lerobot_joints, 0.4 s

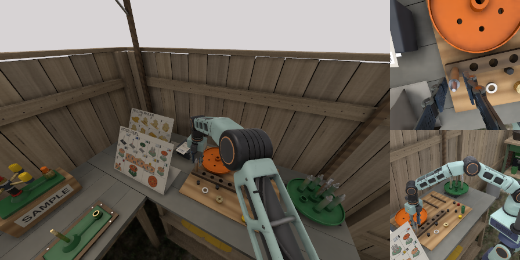R joints -50 56 8 60 -7 64 42, 413 525 119, 0 2 -100, 25 -97 -2, 36. Torso joints 423. Base. Camera -12 191 727, 64 52 -57, 63 -77 0
{"j1.pos": -49.8, "j2.pos": 56.1, "j3.pos": 7.8, "j4.pos": 60.1, "j5.pos": -6.6, "j6.pos": 63.5, "j7.pos": 42.3, "grip.pos": 26, "t1.pos": 423.3, "forward.pos": 0.0, "left.pos": 0.0, "turn_left.pos": 0.0}

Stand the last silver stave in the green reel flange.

{"j1.pos": -49.8, "j2.pos": 56.2, "j3.pos": 7.8, "j4.pos": 60.0, "j5.pos": -6.5, "j6.pos": 63.6, "j7.pos": 42.3, "grip.pos": 0, "t1.pos": 423.3, "forward.pos": 0.2, "left.pos": 0.0, "turn_left.pos": 0.0}
